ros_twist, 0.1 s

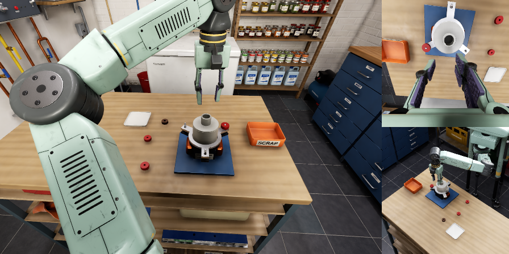R 674 -162 209, 1 0 -100, 16 99 0, 42. Base. Camera 239 -18 473, 75 -16 -65, -21 -98 0

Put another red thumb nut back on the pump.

twist: {linear: {x: 0.068, y: 0.214, z: -0.066}, angular: {x: -0.02, y: 0.00, z: 1.92}}
gripper: {position: 0.042}
cmd_vel: {linear: {x: 0.000, y: 0.000}, angular: {z: 0.00}}
